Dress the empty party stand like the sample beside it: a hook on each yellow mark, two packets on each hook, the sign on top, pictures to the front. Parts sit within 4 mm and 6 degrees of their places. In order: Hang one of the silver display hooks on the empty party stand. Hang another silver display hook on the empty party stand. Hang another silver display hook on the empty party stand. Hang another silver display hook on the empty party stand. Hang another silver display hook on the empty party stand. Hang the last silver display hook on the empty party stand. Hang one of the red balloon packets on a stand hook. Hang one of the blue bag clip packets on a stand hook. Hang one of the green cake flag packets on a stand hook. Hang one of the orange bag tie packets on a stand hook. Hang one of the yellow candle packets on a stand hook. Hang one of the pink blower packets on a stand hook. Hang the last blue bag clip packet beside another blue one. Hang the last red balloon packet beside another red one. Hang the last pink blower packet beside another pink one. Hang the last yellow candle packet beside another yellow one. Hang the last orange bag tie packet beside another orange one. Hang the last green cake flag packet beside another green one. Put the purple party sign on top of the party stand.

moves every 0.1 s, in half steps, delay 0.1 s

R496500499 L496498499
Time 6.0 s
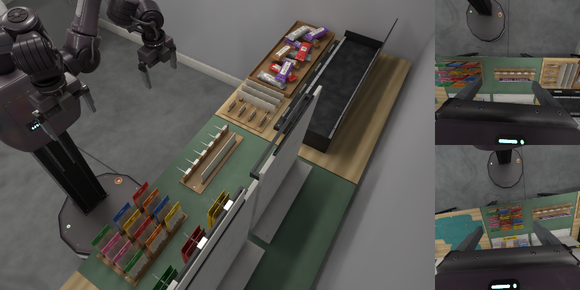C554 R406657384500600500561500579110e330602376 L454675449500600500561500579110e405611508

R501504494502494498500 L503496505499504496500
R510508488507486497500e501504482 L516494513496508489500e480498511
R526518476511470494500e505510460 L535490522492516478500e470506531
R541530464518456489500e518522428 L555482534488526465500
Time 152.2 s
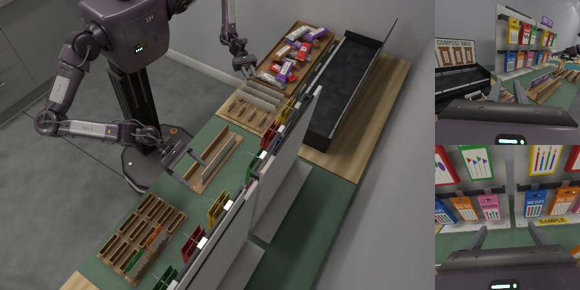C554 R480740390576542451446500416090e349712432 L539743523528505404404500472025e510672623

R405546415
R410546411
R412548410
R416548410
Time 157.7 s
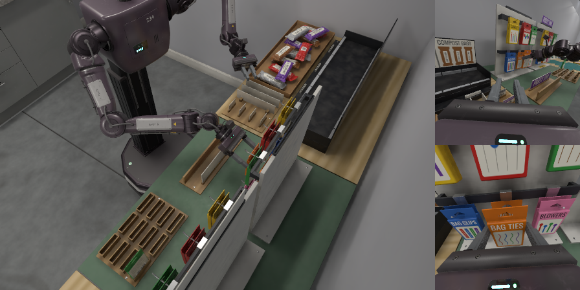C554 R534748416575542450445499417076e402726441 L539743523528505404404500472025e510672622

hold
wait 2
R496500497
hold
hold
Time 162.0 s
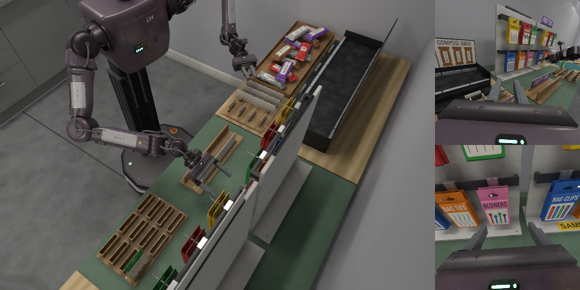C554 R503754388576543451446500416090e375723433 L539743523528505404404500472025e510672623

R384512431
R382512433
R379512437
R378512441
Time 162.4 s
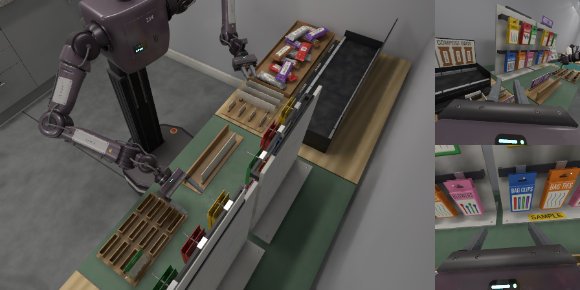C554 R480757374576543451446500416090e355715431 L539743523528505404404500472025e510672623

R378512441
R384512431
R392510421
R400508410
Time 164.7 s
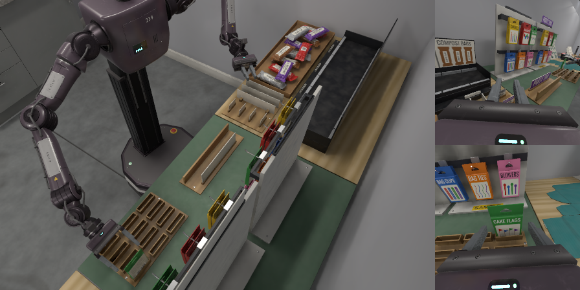C554 R427763328576542450445500417090e346703428 L539743523528505404404500472025e510673623

R529514485
R525510486
R515506493
R507502497500500500484
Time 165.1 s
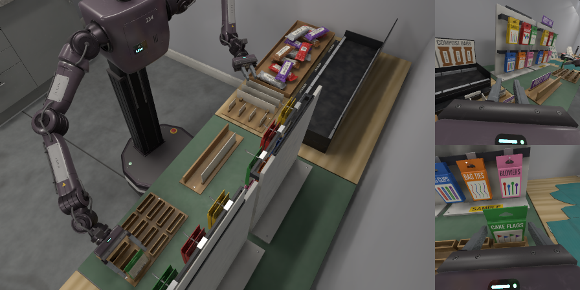C554 R433767324576542450445500416090e355706426 L539743523528506404404500472025e510673623

R500500500
hold
hold
R500498502
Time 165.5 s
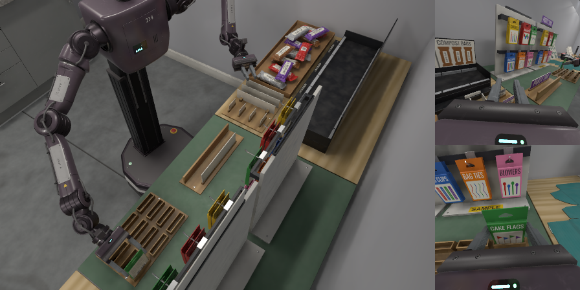C554 R433767324576542450445500416077e357707426 L539743523528505404404500472025e510672623

hold
hold
R498492502
R498482502
R498466502
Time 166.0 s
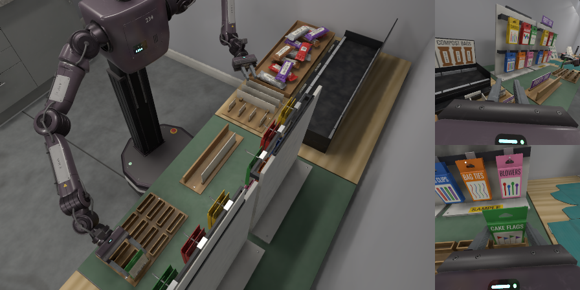C554 R434767324576542450445500416076e356707425 L539743523528506404404500472025e510673623

R503454507
R520444524
R542442542
R563438560
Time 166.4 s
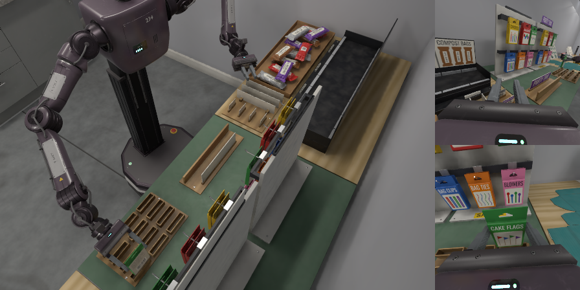C554 R437756327576542450445500416076e351703426 L539743523528505404404500472025e510672623

R577434572
R584436577e491496503
R586436576
R586438576
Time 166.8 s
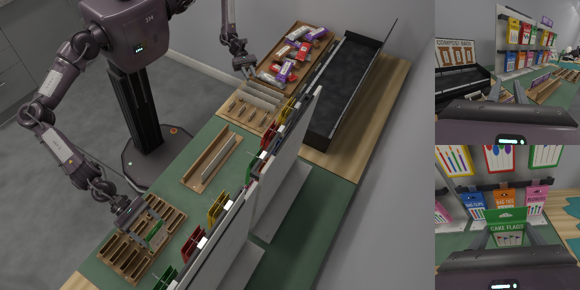C554 R452744340576542450445500417076e345699427 L539743523528505404404500472025e510673623

R587438574
R589440572
R589438570
R590438568
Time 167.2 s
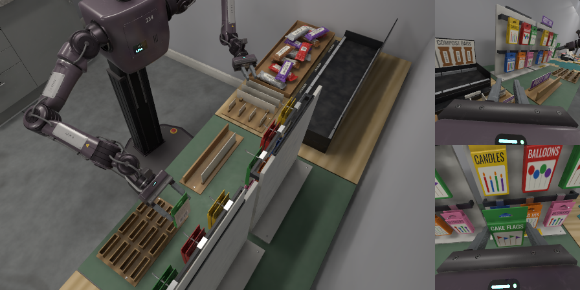C554 R474729358576542450445500417076e351701425 L539743523528505404404500472025e510673623

R590438568
R589438570
R587438572
R587438572
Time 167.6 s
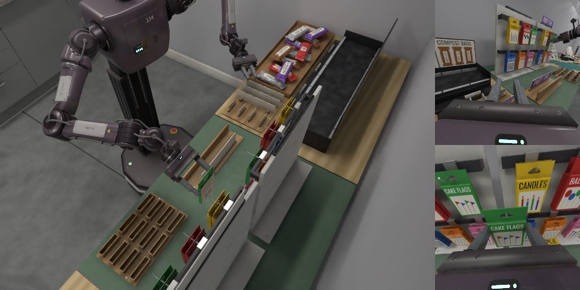C554 R495715373576542450445500417076e366704422 L539743523528505404404500472025e510672623

R583440571
R572448563
R558458551
R539472531
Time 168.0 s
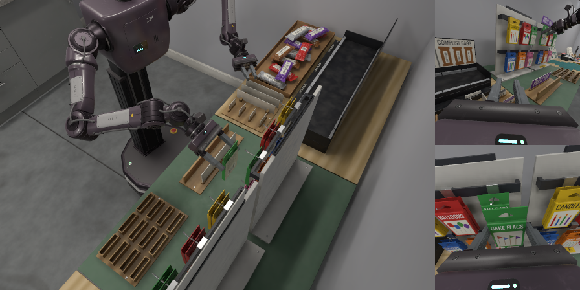C554 R513703388576542450445500416076e385704421 L540743523528505404404500472025e510672623

R524486516
R509494506
hold
hold
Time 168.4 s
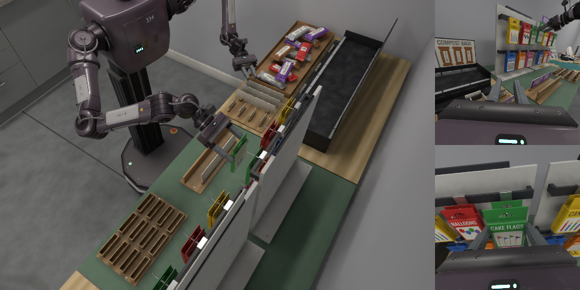C554 R518701391576542450445500416076e393703422 L539743523528505404404500472025e510672622

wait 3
R494498499
hold
R494498499
hold
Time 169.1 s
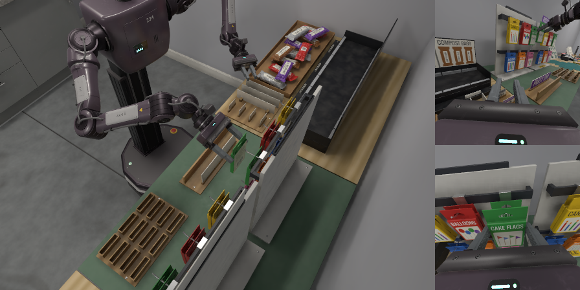C554 R518701391576542450445500416076e393703422 L539743523528505404404500472025e510672622

hold
hold
R505504495
R514510488
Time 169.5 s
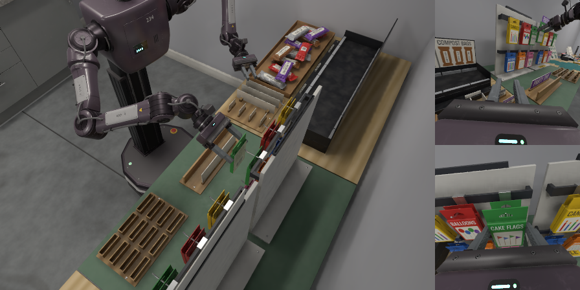C554 R518701391576542450445500416076e392703422 L539743523528505404404500472025e510672622

R517512487
R516514489
R516514491
R514512488
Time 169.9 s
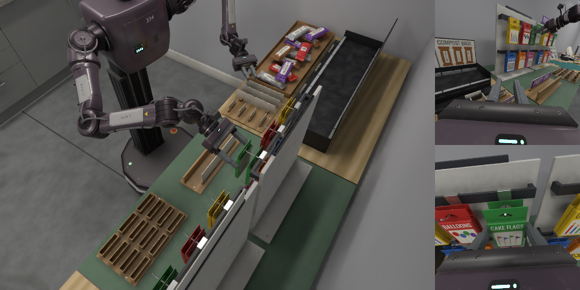C554 R522704388576542450445500416076e395703422 L540743523528505404404500472025e510672622

R517510485
R519506485
R512502492
hold
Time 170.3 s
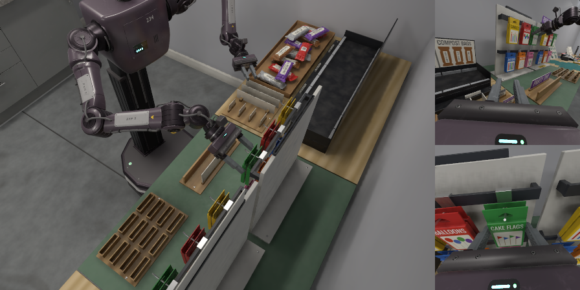C554 R527707385576542450445500416076e399702423 L539743523528505404404500472025e510672622

hold
hold
hold
hold
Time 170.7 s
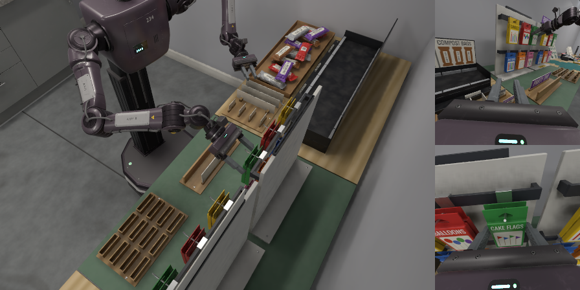C554 R527707385576542450445500416076e399702423 L539743523528505404404500472025e510672622

hold
R498498502500500500514
hold
R496498499
hold
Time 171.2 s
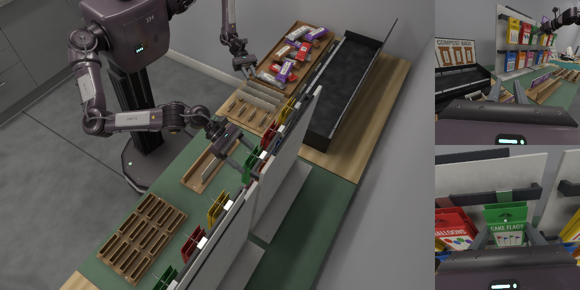C554 R527707385576542450445500416077e399702423 L539743523528505404404500472025e510672622

hold
hold
R493496503
R480488513
R461480524498498498500e472512497
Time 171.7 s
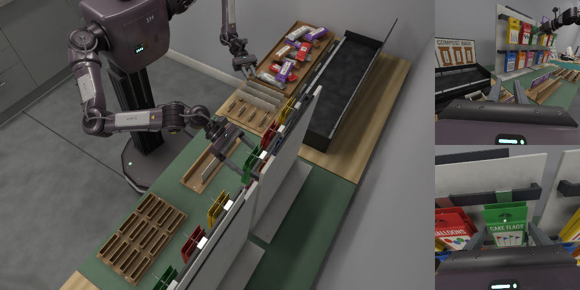C554 R527706385576542450445500416090e399702423 L539743523528505404404500472025e510672622

R443476537495486483500e426526495
R431480549492472466500
R432488551489464456500
R443498549486458449500
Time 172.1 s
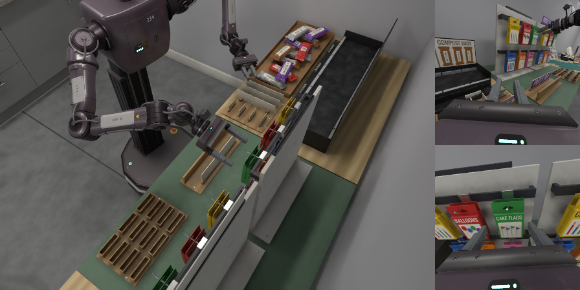C554 R516702393585530457454503411090e382706422 L540743523528505404404500472025e510672622

R449506548485456445500
R447510548485458447500
R441512547486462451500
R440512542487468459500
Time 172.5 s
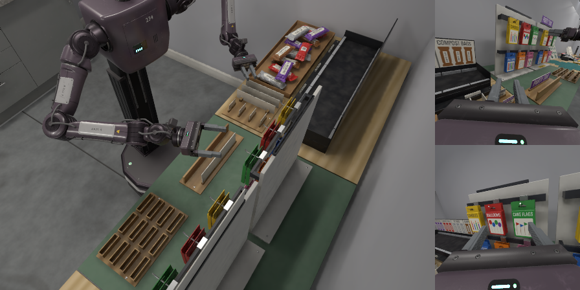C554 R504703404599491486487505401090e360711427 L539743523528505404404500472025e510673623

R450510534492480474500
R464506522
R480502513499498496500
hold
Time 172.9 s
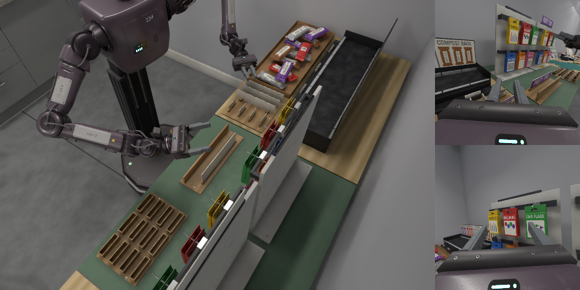C554 R494706411596472503503501400090e353713431 L539743523528505404404500472025e510673623

hold
hold
hold
hold
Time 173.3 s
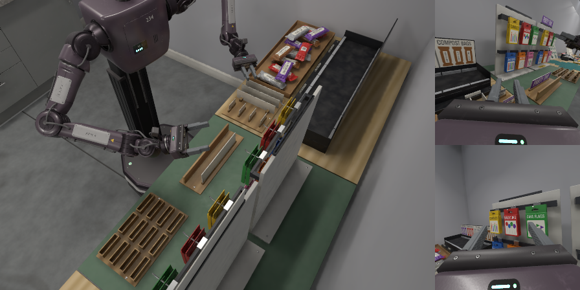C554 R493706412596471503503500400090e353713431 L539743523528505404404500472025e510673623

B501500496
B504503486
B509506471
B514509456
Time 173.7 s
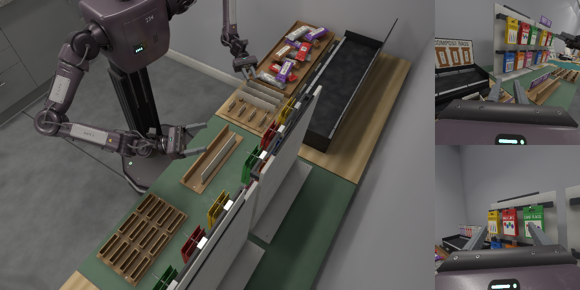C554 R490706409596471500500500400090e352713432 L540743519525505403403500475025e512673620

B518512445
B521514437
B522514432
B522514431
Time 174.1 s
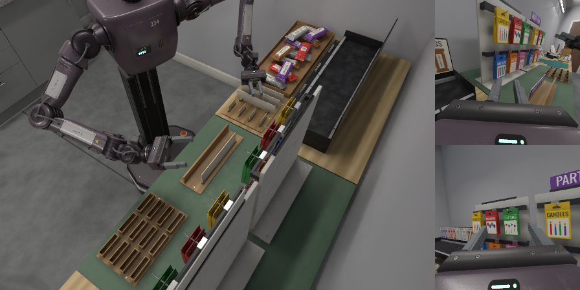C554 R475706394594471483482500402090e343713440 L544743493508505400400500492025e533673600

B521513434
B519512440
B516510449
B513508462
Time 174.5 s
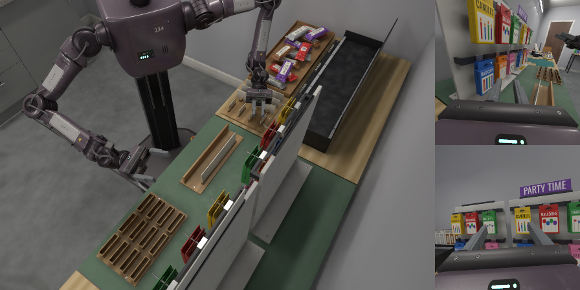C554 R457706381590471467465500406090e334713452 L542743466490505401401500510025e552673570

B508505476
B503502490
hold
hold
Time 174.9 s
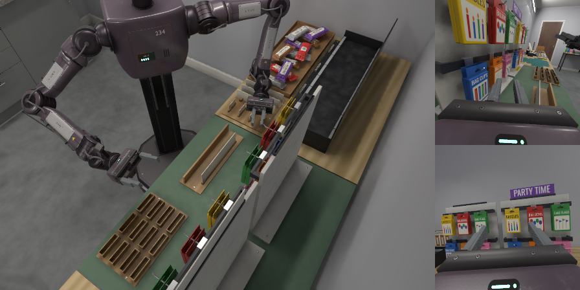C554 R448706376587471459458500409090e331713457 L540743454482506402402500518025e559672556

hold
hold
hold
hold
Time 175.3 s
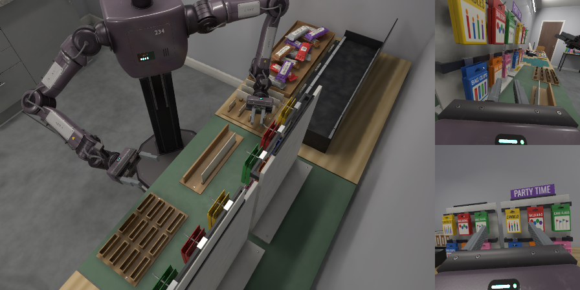C554 R448706376587471460458500409090e331713457 L540743455482505402402500518025e558673557

hold
hold
hold
L495500519504502501500
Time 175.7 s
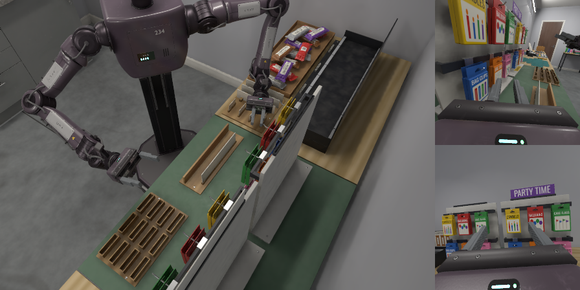C554 R448706377587471460458500409090e331713457 L540743455482505402402500518025e558673557

L487506538510506500500
L466522545525516496500
L443536539540528493500
L432544521545534487500
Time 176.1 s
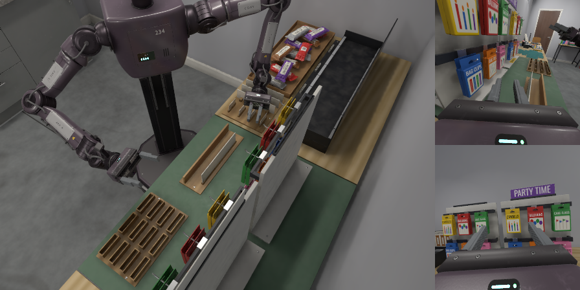C554 R448706377587471460458500409090e331713457 L534747462473520406404498527025e559665554

L428548504546538481500
L437550491540534479500
L448546483530528479500
L466536484517516487500e508520491
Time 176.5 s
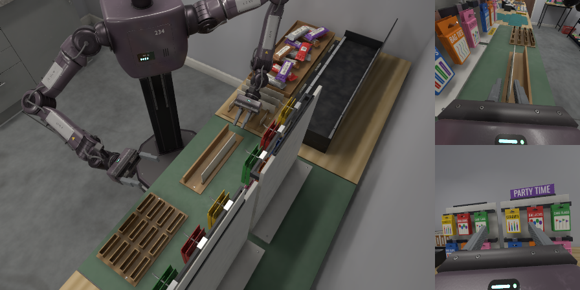C554 R448706376587471459458500409090e331713457 L520758462456552426414499550025e558653547

L484522489507506495500
L495510495
L498502500
hold
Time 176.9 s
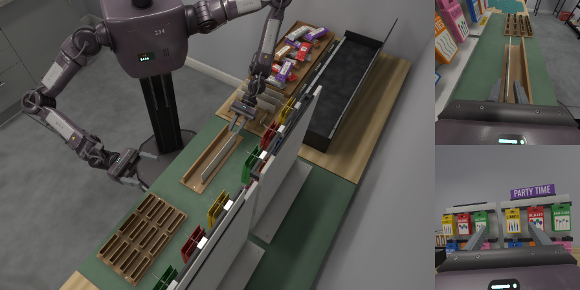C554 R448706376587471459458500409090e331713457 L517762459455557431416500555025e559658546

hold
L488518486
L480538472
L486540475
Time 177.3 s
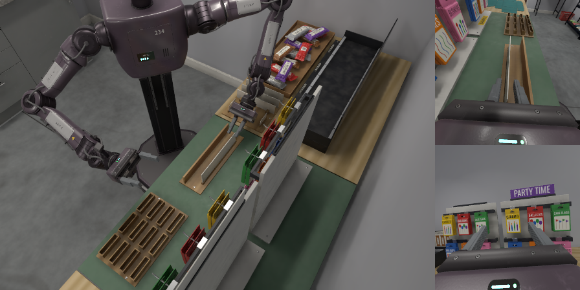C554 R448706376587471459458500409090e331713457 L515766456455557432416500555025e560662548

L493532483500498498500e465642583
L490522488e468602543
L488512490500502500474
L493506495
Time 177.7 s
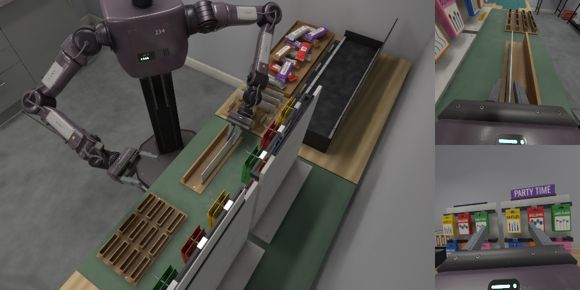C554 R448706377587471460458500409090e331713457 L513772452456557431416500554025e555690563

hold
hold
hold
hold
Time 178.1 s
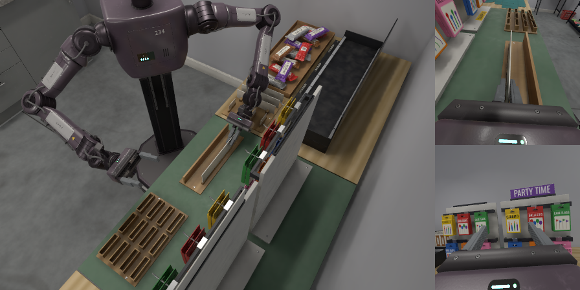C554 R448706376587471460458500409090e331713457 L512773452455557432416500555003e554692563

hold
L500494502
L500486502
L500472502
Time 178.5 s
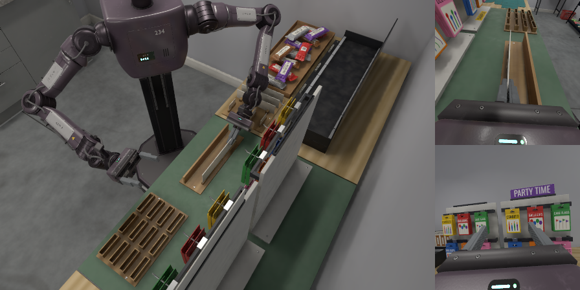C554 R448706376587471459458500409090e331713457 L512772452455557432416500555002e554692563

L502458500
L504452499e530390442
L506452499e526374419
L513450498e508398442
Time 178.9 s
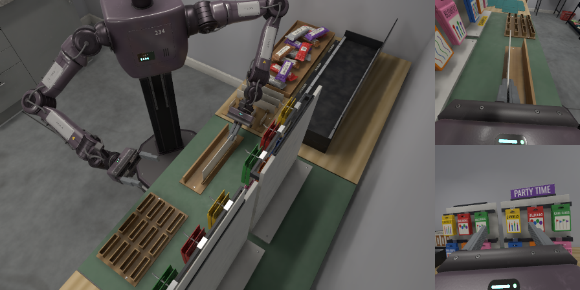C554 R448706377587471460458500409090e331713457 L513764451455558432416500555002e559676556

L514452500e496426467
L518444501
L531418499
L543390495
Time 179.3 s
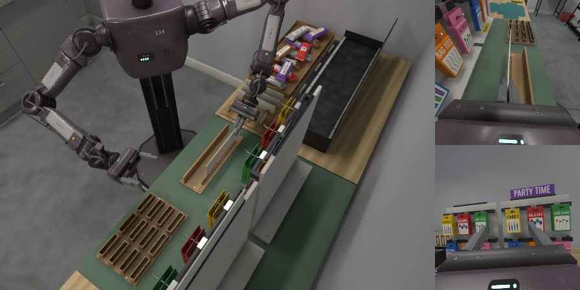C554 R448706376587471460458500409090e331713457 L517752451455557432416500555002e558655546

L548378492
L544378491500500500500
L546380492
L546378490
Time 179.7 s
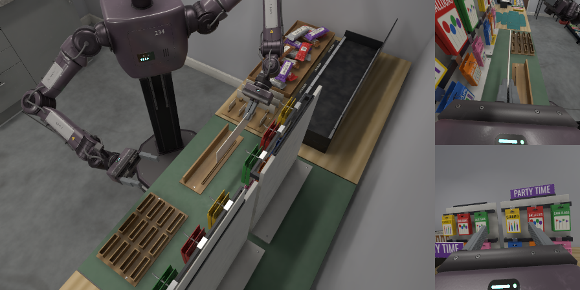C554 R448706376587471460458500409090e331713457 L528725449455558432416500555002e547632550

L546380490
L549380488
L551382486
L554384483
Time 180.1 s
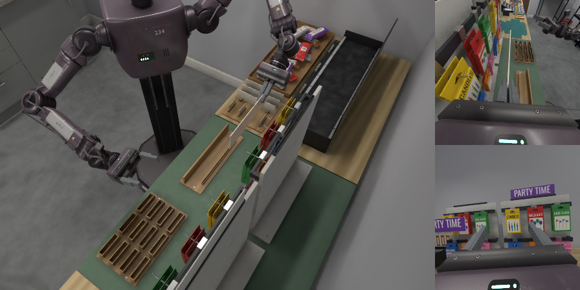C554 R448706376587471460458500409090e331713457 L539698446455558432416500555002e538624558

L558386480
L563390478
L569398475
L573404474
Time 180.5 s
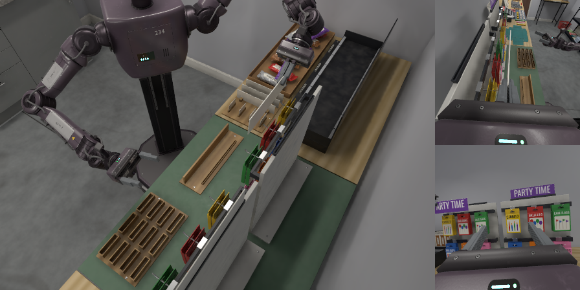C554 R448706376587471459458500409090e331713457 L553674441455558432417500555002e537624559

L569420477
L558440480
L539460484
L522478492
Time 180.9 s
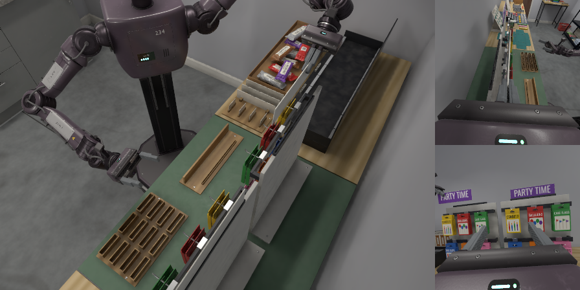C554 R448706376587471459458500409090e331713457 L568658436455558432417500555002e542626551

L509490497
L500496502
hold
hold
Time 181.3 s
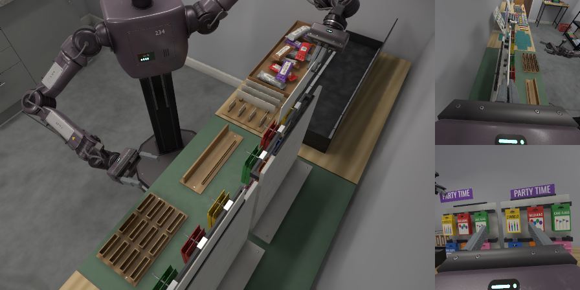C554 R448706376587471460458500409090e331713457 L570656435455558432416500555002e544627548

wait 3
L495498503
hold
hold
L496498499
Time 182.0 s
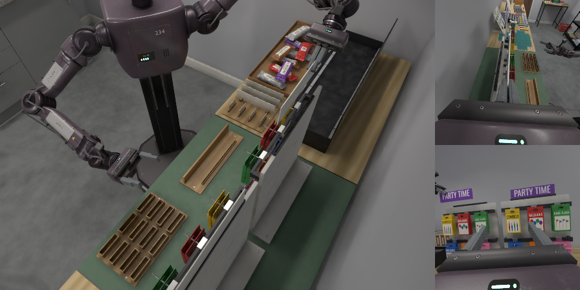C554 R448706376587471460458500409090e331713457 L570656435455558432416500555002e544627548

L493498481
L490500462498500502500
L489502445496500501500
L487504437495500503500
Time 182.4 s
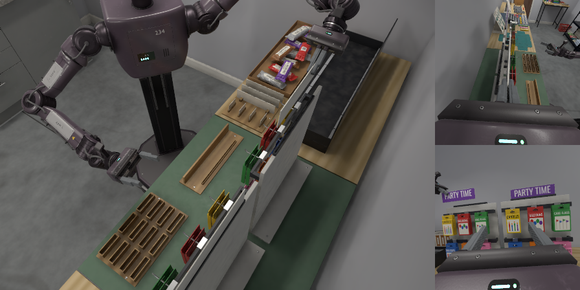C554 R448706377587471460458500409090e331713457 L570656432455557432416500555002e545627544

L486508439495500503500
L489510447
L492510466
L493510485498500502500
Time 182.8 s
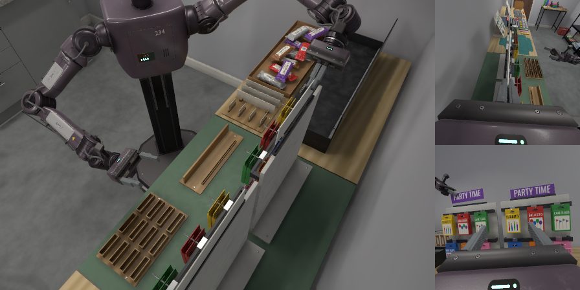C554 R448706376587471459458500409090e331713457 L568658418454555430417500555002e547630534

L496510499
L499510504498500500500
L499510506
L497510506
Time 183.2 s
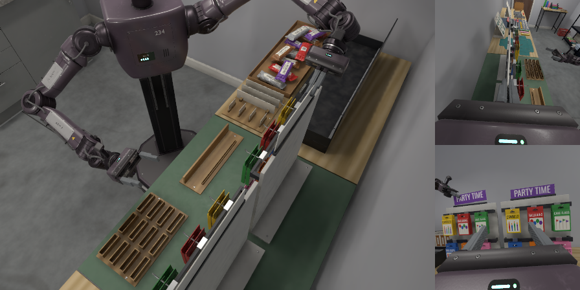C554 R448706377587471460458500409090e331713457 L567661415453554430417500555002e548631532

L499508506
L501508506
L499506506
L497506504502500500500
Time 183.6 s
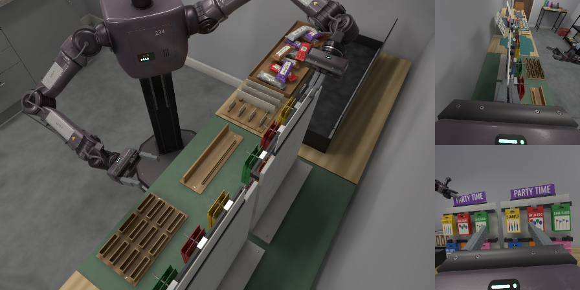C554 R448706376587471460458500409090e331713457 L568664415453554430417500555002e548631533

L496504501502500498500
L494504499505500497500
L492506499507500495500
L492510497509500495500
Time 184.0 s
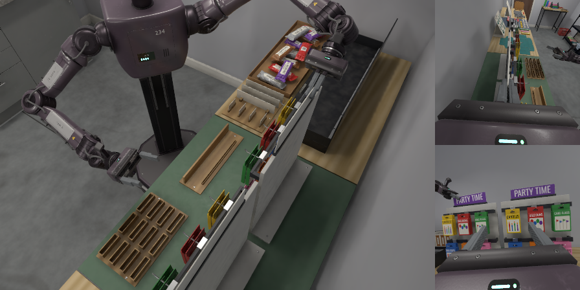C554 R448706377587471460458500409090e331713457 L568665416453554430417500555002e548631533

hold
hold
L494506499504500499500
L496502499502500498500
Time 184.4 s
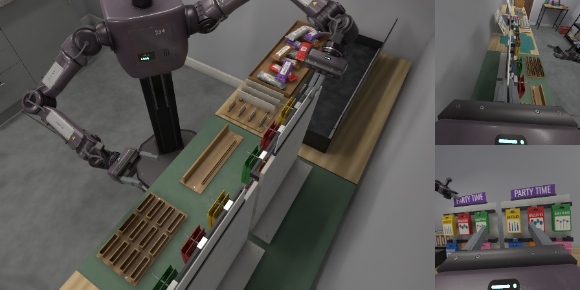C554 R448706377587471460458500409090e331713457 L568665416454555431417500555002e548631532

L496500501500500500500
L496498501498500502500
L497496504
L497492504496500501500
